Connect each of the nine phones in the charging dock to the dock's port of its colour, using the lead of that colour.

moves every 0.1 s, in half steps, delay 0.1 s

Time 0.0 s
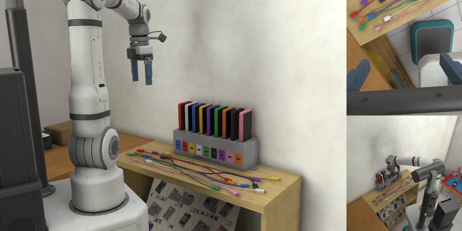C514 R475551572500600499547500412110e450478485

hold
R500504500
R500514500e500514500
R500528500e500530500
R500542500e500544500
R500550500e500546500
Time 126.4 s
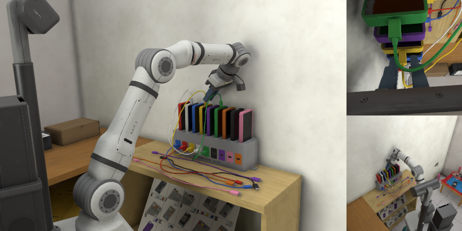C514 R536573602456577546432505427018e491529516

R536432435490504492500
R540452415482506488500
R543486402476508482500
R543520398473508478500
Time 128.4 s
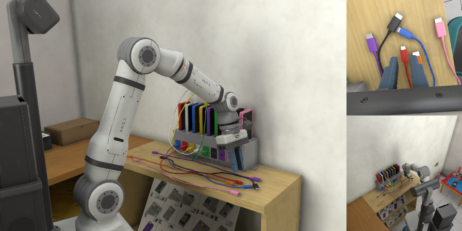C514 R555624536516597480423500437018e481521502

hold
hold
R506510494500498500500
R510522490500494500500
R515534485500492500500
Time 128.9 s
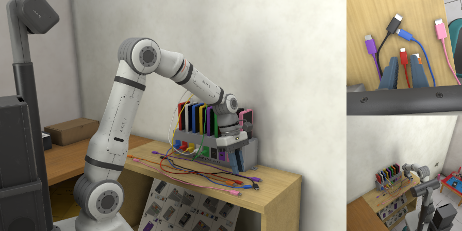C514 R556626535517597480424500435018e482521503

R514536487500492500500
R509534491
R502526501
R492514510
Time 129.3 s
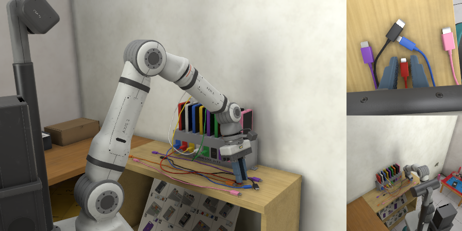C514 R558633534517597481426500433018e485523504

R485504515
R484502516
R488504514
R493504508500498500500
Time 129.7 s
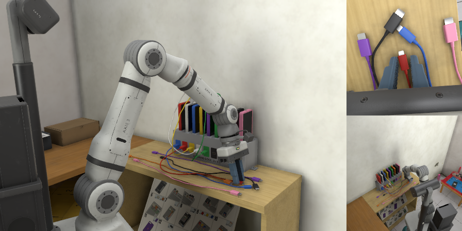C514 R556634537517597481426500433018e484523505

hold
hold
hold
R500500500500500500481
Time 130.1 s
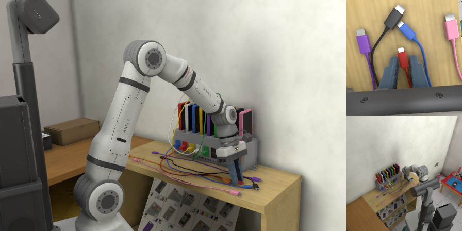C514 R555634537518597481427500432018e484523505

hold
hold
hold
hold
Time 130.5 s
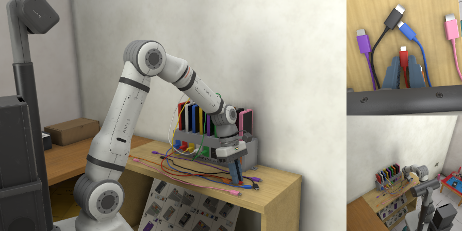C514 R555634537518597481427500432012e484523505

hold
hold
hold
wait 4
R502490497500498500500
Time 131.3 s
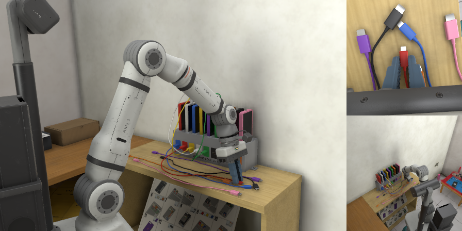C514 R555634537518597481427500432011e484523505

R503482490500494500500
R512480470500486500500
R519486449500480500500
R532492426500474500500
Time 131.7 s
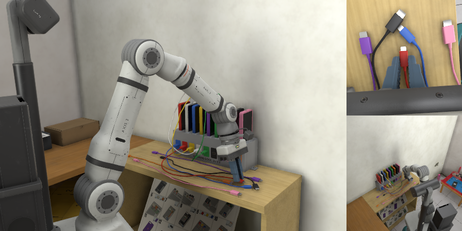C514 R557631533519597482431500427011e482521502

R535496416500470500500
R532504422498472499500
R525508438498478499500
R516514463498486499500
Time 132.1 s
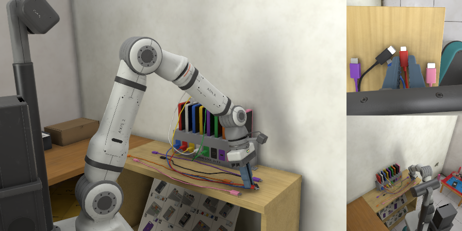C514 R562631520521597486444500417011e482520496

R507518483500492500510
R502514497500496500503
R500506500498498499500
R500500500494500490500
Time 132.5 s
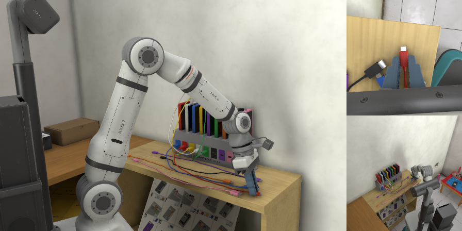C514 R564634515522597487451500413016e484520495

R499500502491500484500
R499498502489500478500
R500498500489500478500
R500498500493500484500
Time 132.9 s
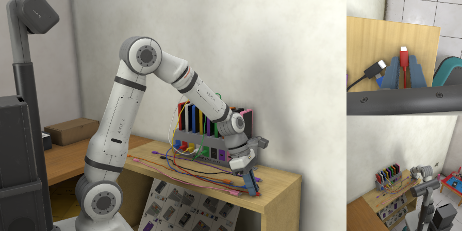C514 R564634515531593482451500413014e482520496

hold
hold
hold
R504500497492500486500
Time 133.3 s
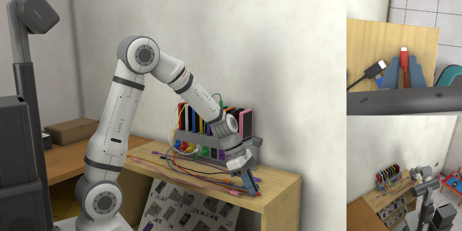C514 R564634515538590479451500413014e481519496

R507498495483500472500
R505498498480500466500
R503498499481500464500
R502500501481500464500
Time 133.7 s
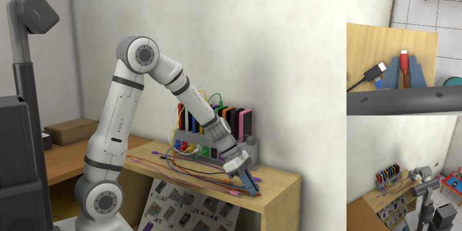C514 R566633514552580470451500413014e480520500

R503502499481500464500
R503502499488500477500
R503504499
R503504499500500500485
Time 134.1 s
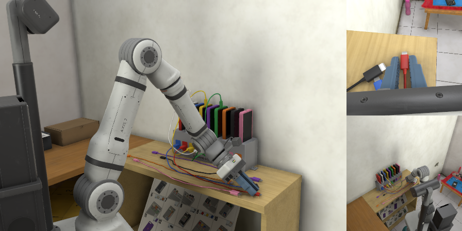C514 R566633514567564462451500413014e482521504

hold
hold
hold
hold
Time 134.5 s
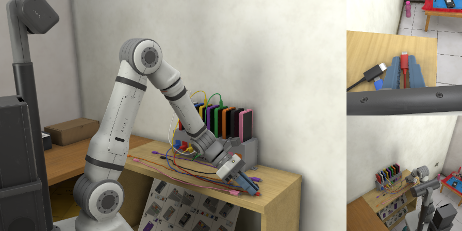C514 R566633514567564462451500413012e482521504

hold
R501488498
R501474498498498503500
R496458500492490507500
R487456502484484512500
R482454504481478514500
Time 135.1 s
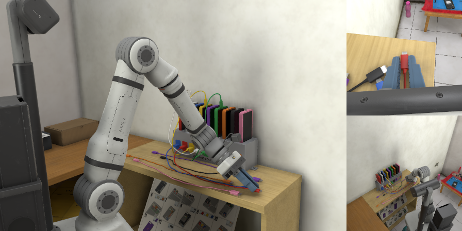C514 R565628514567565463455495411011e476519500

R481452505477476517500
R477454504474474518500
R474456506474474518500
R470458509477472517500
